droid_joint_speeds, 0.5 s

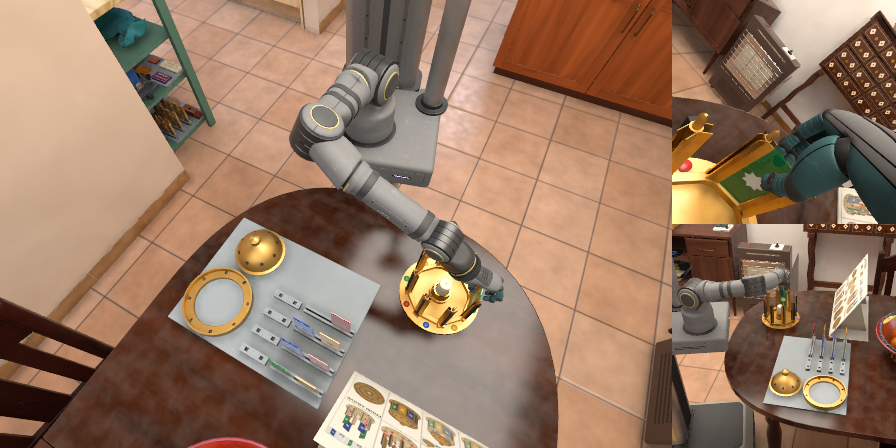R joints 22 74 71 99 -66 27 -15, 443 329 126, 2 10 -99, 19 98 10, 17, tips 13 25 105, 18 55 106, 4 54 106. Torso joints 581. Base. Camera 776 93 918, -48 -13 -87, -22 97 -2

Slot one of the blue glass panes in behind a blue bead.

[0.07, -0.11, 0.20, 0.02, 0.11, 0.18, 0.00, 0.77, 0.000, 0.000, 0.000, 0.000, -0.002, -0.001, 0.000, -0.001, -0.002, 0.000, 0.000, 0.000, 0.000]
